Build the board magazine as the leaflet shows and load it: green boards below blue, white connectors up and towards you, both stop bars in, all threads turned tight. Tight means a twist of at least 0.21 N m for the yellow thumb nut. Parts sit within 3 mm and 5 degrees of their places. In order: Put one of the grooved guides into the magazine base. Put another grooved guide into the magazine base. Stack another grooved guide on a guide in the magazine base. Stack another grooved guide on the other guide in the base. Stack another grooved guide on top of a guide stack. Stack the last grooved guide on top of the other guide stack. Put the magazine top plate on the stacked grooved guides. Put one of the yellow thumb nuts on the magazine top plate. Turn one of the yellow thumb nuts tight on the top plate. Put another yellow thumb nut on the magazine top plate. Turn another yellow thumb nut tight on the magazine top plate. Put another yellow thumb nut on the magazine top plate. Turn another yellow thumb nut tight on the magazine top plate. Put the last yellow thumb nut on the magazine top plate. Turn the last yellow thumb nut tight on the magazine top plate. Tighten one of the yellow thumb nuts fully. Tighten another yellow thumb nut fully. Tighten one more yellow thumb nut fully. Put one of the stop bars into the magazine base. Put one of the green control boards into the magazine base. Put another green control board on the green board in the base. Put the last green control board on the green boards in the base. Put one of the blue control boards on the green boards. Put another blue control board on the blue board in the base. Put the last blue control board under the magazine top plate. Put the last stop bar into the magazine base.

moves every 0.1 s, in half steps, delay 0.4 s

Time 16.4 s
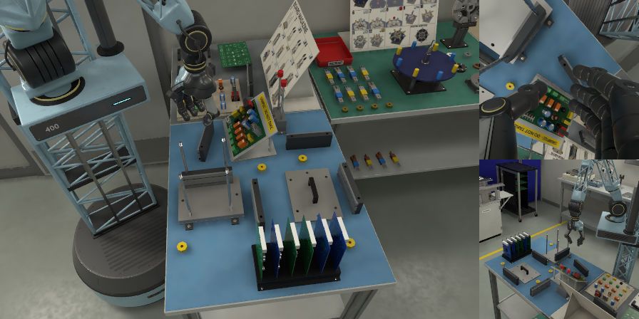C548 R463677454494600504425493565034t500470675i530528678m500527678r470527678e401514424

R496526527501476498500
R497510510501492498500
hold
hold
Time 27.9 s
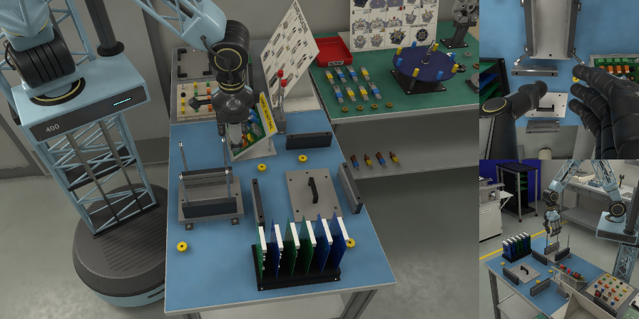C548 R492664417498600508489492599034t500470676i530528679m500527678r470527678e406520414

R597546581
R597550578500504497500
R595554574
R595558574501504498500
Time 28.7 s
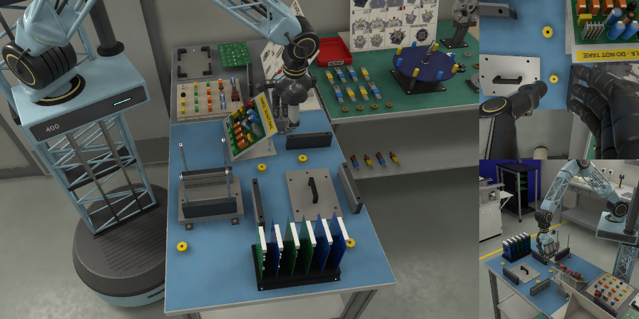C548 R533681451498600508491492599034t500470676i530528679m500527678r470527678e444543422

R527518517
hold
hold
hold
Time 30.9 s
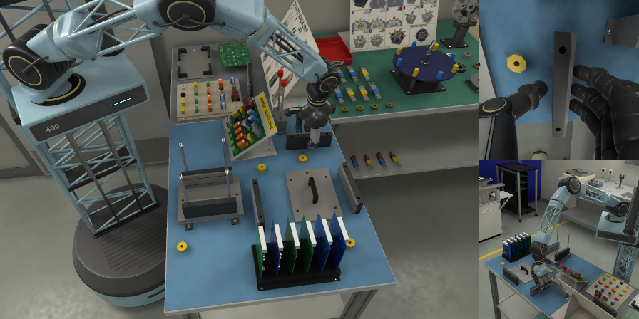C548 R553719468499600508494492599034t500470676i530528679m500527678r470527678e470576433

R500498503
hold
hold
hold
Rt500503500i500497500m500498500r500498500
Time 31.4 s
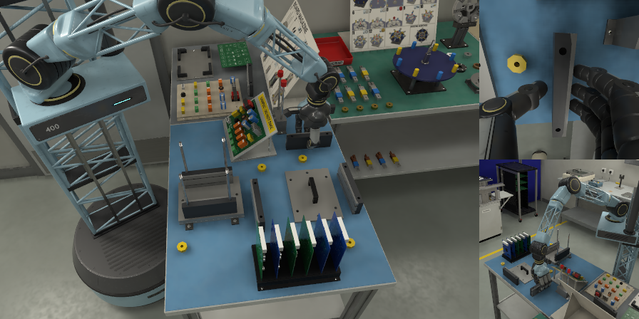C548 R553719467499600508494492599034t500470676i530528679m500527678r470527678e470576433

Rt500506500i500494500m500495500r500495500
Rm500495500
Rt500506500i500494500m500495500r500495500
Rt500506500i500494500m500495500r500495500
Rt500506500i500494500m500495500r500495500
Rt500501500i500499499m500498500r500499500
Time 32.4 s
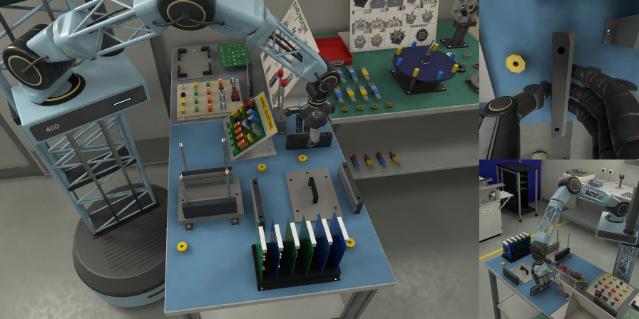C548 R553719468499600508494492599020t500477677i530520679m500521679r470521678e470576433

R498470499t500524489i500486495m500487495
R501440498
R503406492
R503386482500498500500
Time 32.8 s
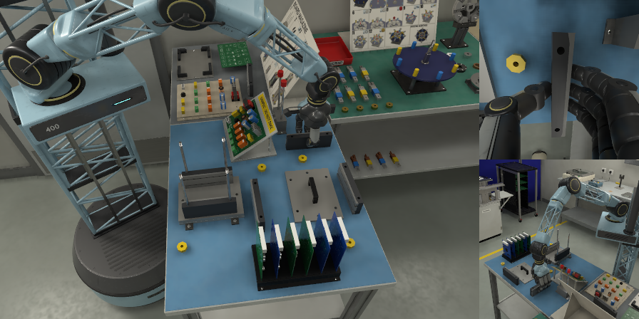C548 R553719468499600508494492599017t500479676i530519678m500520678r470520678e470576433

R493378465
R476382451e445422478
R458394438
R444404431
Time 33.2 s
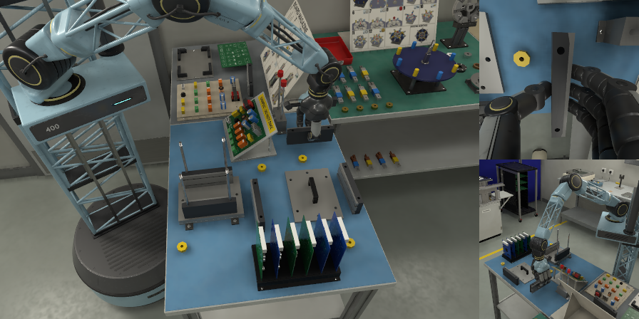C548 R553709467499600508494492599017t500479676i530519678m500520678r470520678e467569432

R431418424500498503500
R423426421
R416436418
R410444419
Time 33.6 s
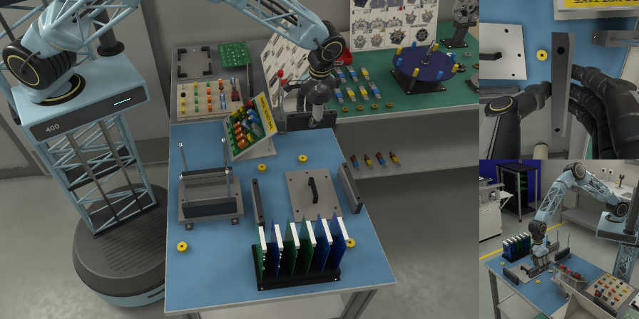C548 R549686458500600508493492599017t500479676i530519678m500520678r470520678e456554428

R406454419502498501500
R403460419
R400466420
R397472420
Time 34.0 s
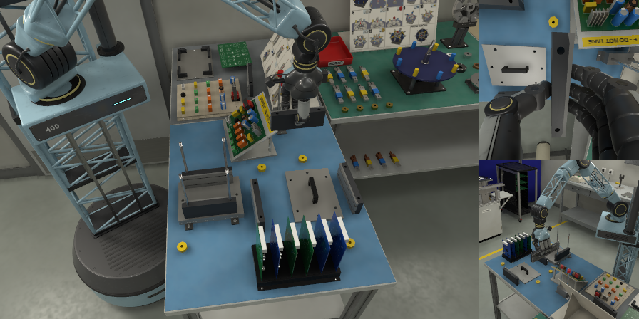C548 R534671443500600508492492599017t500479676i530519678m500519678r470520678e439539420

R397478420499498502500
R396482422
R393488422
R392494424
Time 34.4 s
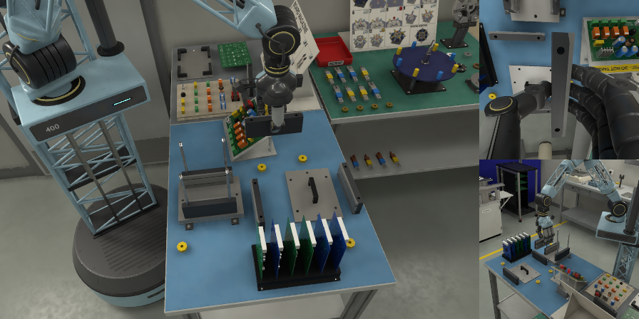C548 R515662427500600509492491599017t500479676i530519678m500520678r470520678e420527414

R395500426500498503500
R401504432
R418506447
R441506463
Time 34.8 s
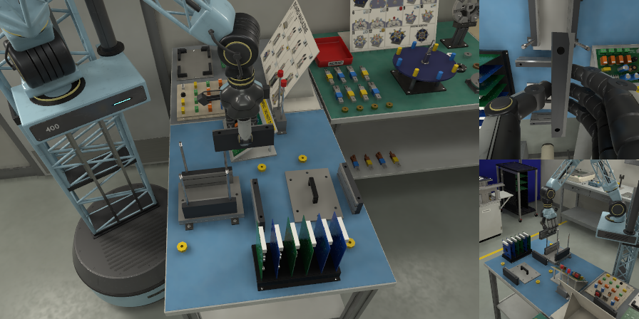C548 R494659411500600508491492599017t500479676i530519678m500520678r470520678e402519413

R469502481
hold
hold
hold
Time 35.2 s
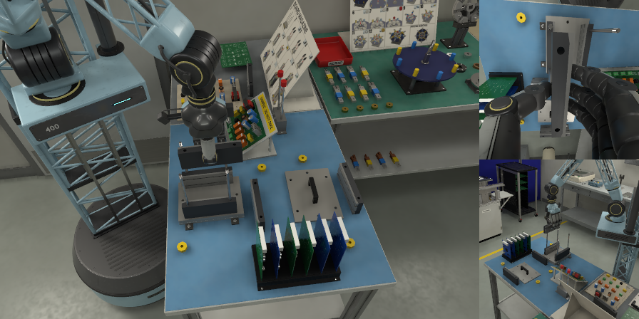C548 R474659397499600509490491599017t500479676i530519678m500519678r470520678e389514413

hold
hold
R498500499
hold
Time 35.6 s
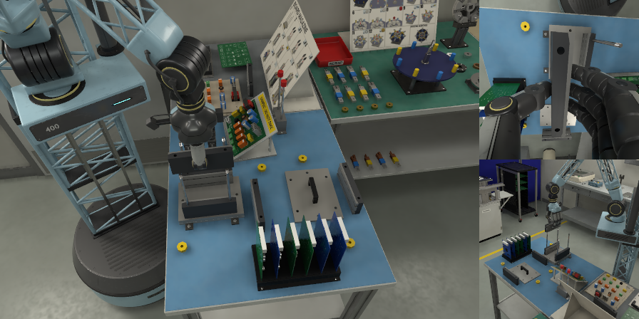C548 R470660395499600509490491599017t500479676i530519678m500520678r470520678e387514413

hold
hold
R500500500
R500504500
R500508500
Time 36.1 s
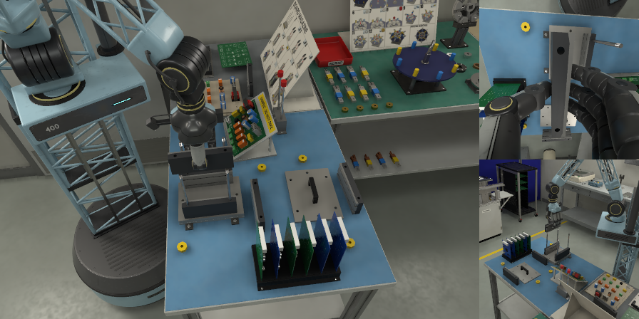C548 R469660395499600508490491599017t500479676i530519678m500520678r470520678e388514413

R499510502502502501500
R499510502
R500510500
R500510500
R500510500
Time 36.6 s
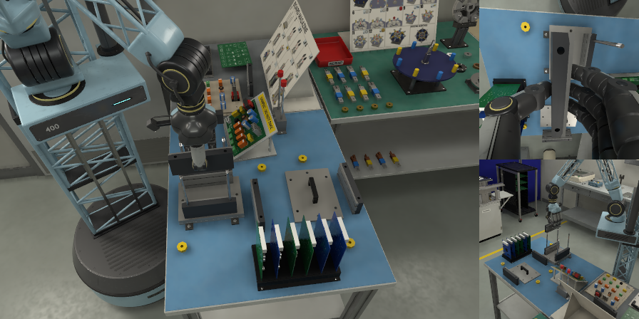C548 R470661395499600508490491599017t500479676i530519678m500520678r470520678e388514412

R500510500
hold
hold
hold
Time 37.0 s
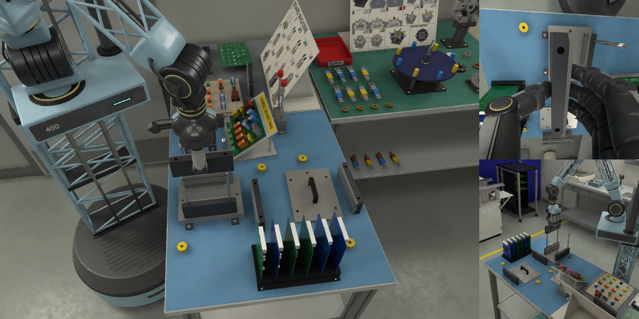C548 R469664395498600509491491599017t500479676i530519678m500520678r470520678e389515410

R500514500
R500532500
R498552499
R498564499
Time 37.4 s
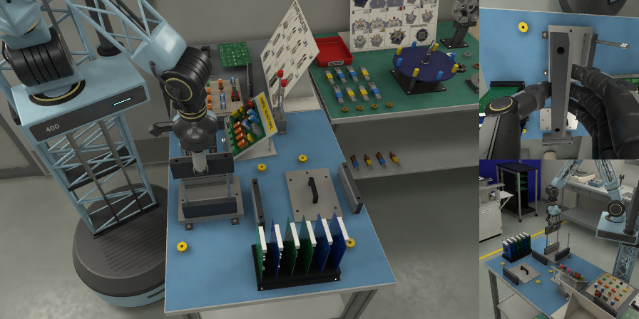C548 R470665395498600509491491599017t500479676i530519678m500520678r470520678e390516410

R499576502
R500580500e548534470
R500578500
R500572500
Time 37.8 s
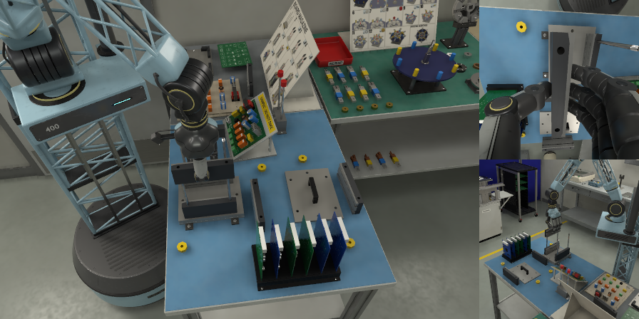C548 R469673395498600509491491599017t500479676i530519678m500520678r470520678e393518406

R500556500
R500538500
R500524500
R500518500
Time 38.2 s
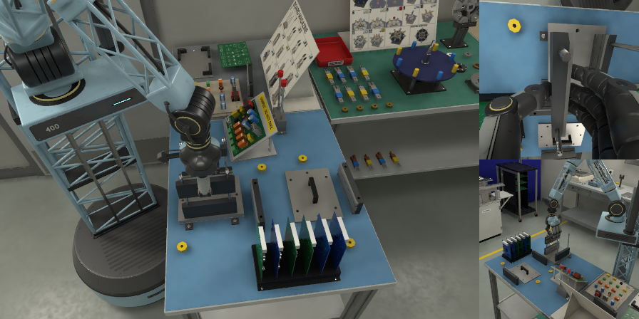C548 R469690395498600509491490599017t500479676i530519678m500520678r470520678e403526399

R500510500
hold
hold
R500500500t500512496i500493498m500493498r500493498
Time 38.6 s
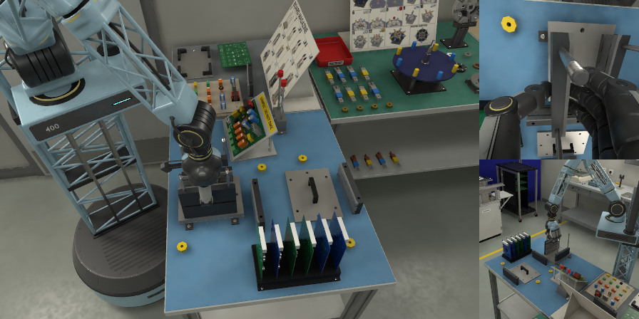C548 R469698395498600509491491599017t500479676i530519678m500520678r470520678e408531396

Rt500499500i500499500m500499500r500499500
Ri500501500m500501500r500501500
hold
Rt500500499i500501500m500501500r500501500
Rt500499500i500501500m500501500r500501500
Rt500495500i500505500m500505500r500505500
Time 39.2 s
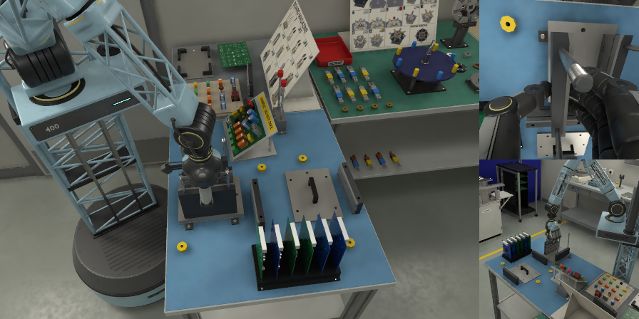C548 R469698395498600509491491599019t500478676i530520679m500520678r470521678e409532395

Rt500492500i500507500m500507500r500507500
Rt500493500m500505500r500505500
Rt500497500r500502500
hold
Ri500500499
R498486499
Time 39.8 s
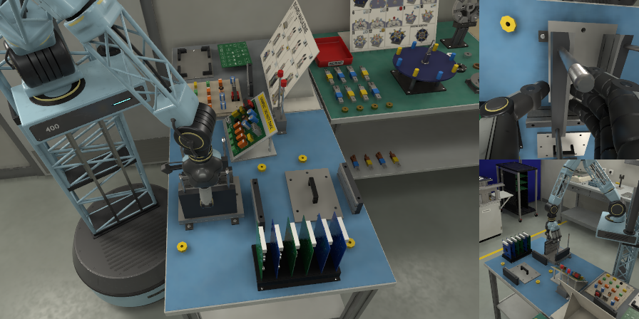C548 R470699395498600509491491599031t500472676i530526679m500526678r470527678e409532395

R498460499
R500424500
R499394502
R504378501500502500500
R510374503500506500500
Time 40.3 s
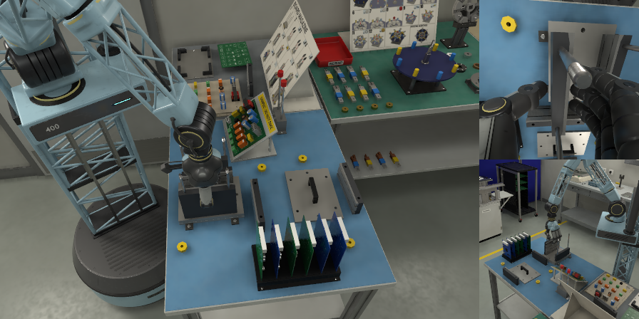C548 R470697395498600509491491599034t500470676i530528678m500528678r470528678e409531395

R540400506500518500500
R582442512502534501500
R619482515502546501500
R634506519502550501500
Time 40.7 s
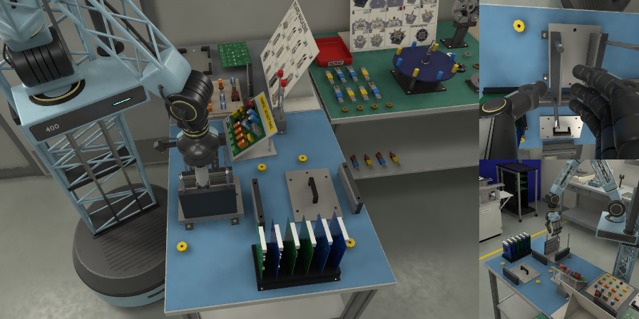C548 R470675395499600508492492599034t500470676i530528678m500528678r470528678e397521404

R629518522500550500500
R626526523498552499500
R627534521500552497500
R626538523500550497500
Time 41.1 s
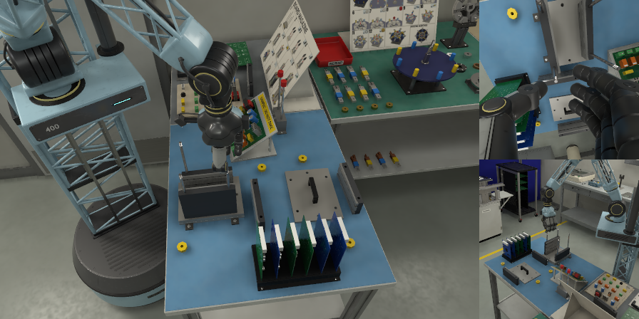C548 R488665397501600509516491598034t500470676i530528678m500528678r470528678e399519409

R624540522500550497500
R624542522498552499500
R623544523498552499500e599564540
R623546523497550498500
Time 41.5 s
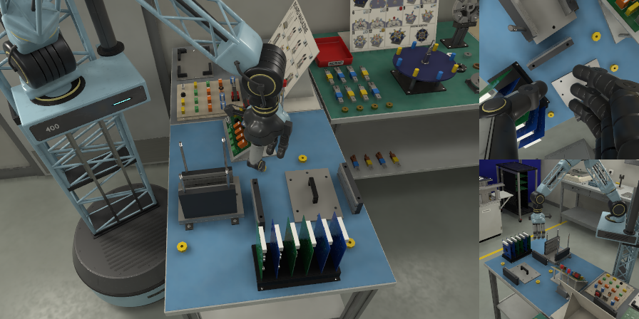C548 R514670402503600508550491586034t500470676i530528678m500528678r470528678e418528409

R622546525497550498500
R621550522498550496500
R620552521498550496500
R617552521498550496500
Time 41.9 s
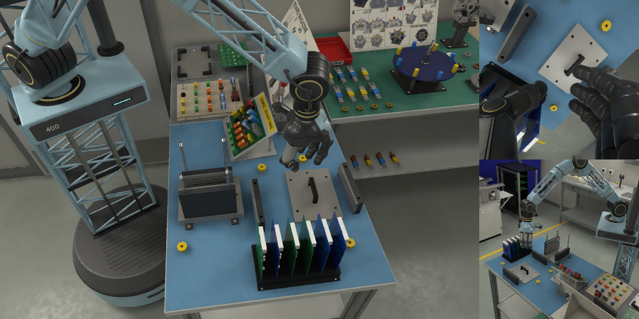C548 R539678406505600506578492563034t500470676i530528678m500528678r470528678e439541414

R601544523498544499500
R579536517498534499500
R550522509498522496500
R520510502
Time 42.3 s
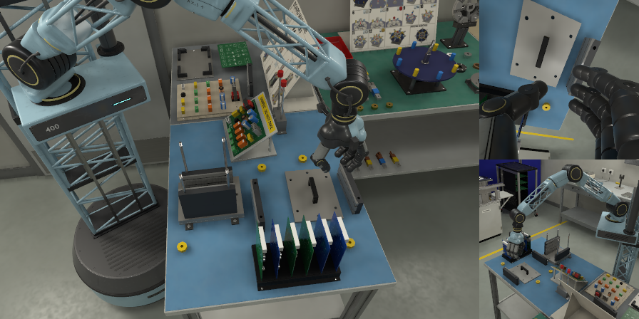C548 R563688410507600503594492532034t500470676i530528678m500528678r470528678e457559423

hold
hold
hold
R499530502
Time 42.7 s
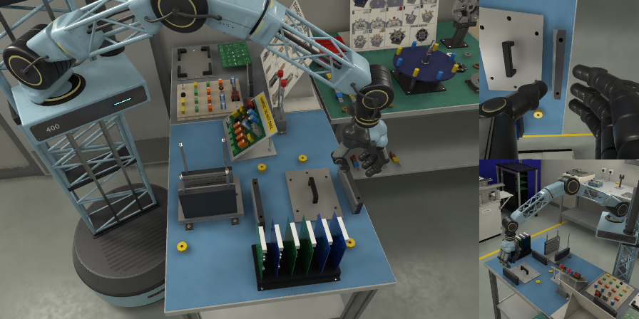C548 R578695414508600501599492511034t500470676i530528678m500528678r470528678e469575430

R499562504502500501500
R499590504
R500594503
R498584503
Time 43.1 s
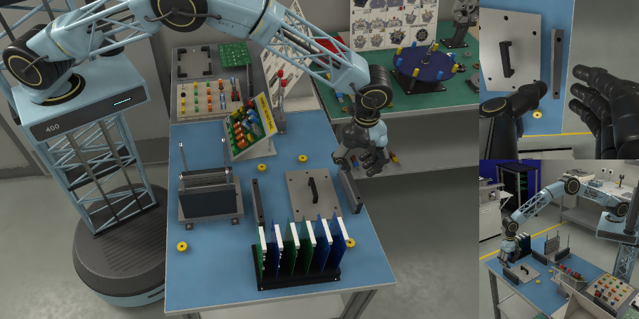C548 R578695414509600500599491511034t500470676i530528678m500528678r470528678e469575430

R499566502
R498538499
R498514499
hold
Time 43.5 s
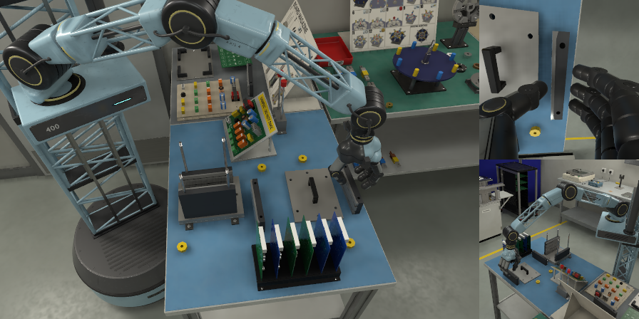C548 R578712414508600501599492511034t500470676i530528678m500528678r470528678e473584429

hold
Rt500502500i500499500m500497499r500498500
Rt500505500i500496500m500494500r500495500
hold
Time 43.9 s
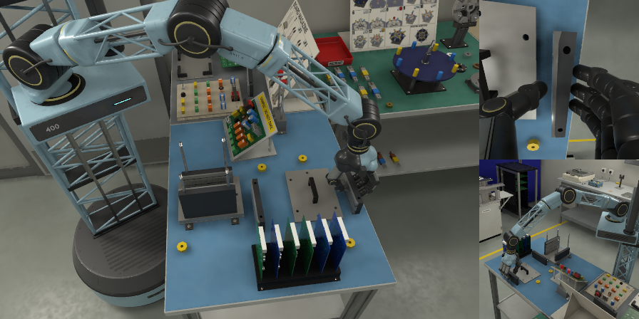C548 R578719414508600501599492511034t500470676i530528678m500528678r470528678e475590429

Rt500505500i500496500m500495500r500495500
Rt500505500i500496500m500494500r500495500
Rt500505500i500496500m500494500r500495500
Rt500505500i500496500m500500499r500495500
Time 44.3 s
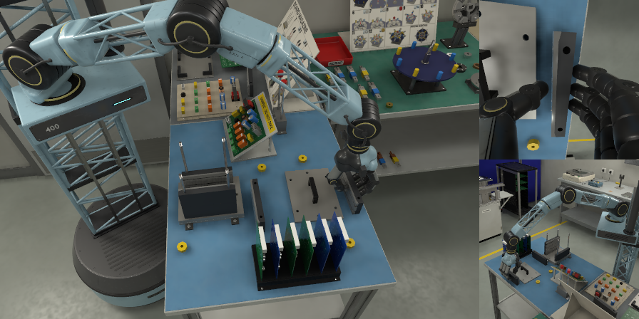C548 R578719414508600501599492511028t500473676i530526678m500524678r470525678e475590429

Rt500499500i500496500m500501499r500500499
Ri500499500r500500499
Rt500510496i500496499m500492498r500494498
Rt500520492i500492497m500488497r500489497
